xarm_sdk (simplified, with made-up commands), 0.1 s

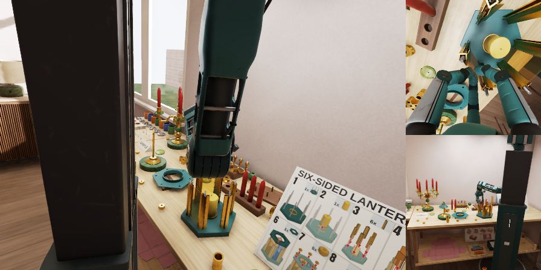R 183 333 145, 5 -7 -100, -91 -41 -1, 0, tips 0 -7 151, 9 5 153, -6 3 151. Base. Camera -39 -346 544, 24 91 -33, 97 -23 9
arm.set_servo_cartesian([182.6, 332.9, 144.8, -179.2, -4.7, -66.1])
arm.set_gripper_position(0)
arm.move_thumb(0.0, -6.8, 150.7)
arm.move_index(9.0, 5.2, 152.6)
arm.move_middle(-5.6, 3.2, 151.4)
base.move(0.0, 0.0, 0.0)

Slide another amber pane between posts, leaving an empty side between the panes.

arm.set_servo_cartesian([182.5, 332.2, 142.3, -179.1, -4.5, -66.1])
arm.set_gripper_position(106)
arm.move_thumb(0.0, 10.6, 139.8)
arm.move_index(-18.3, -10.4, 132.0)
arm.move_middle(18.5, -10.2, 132.4)
base.move(-0.2, 0.0, 0.0)
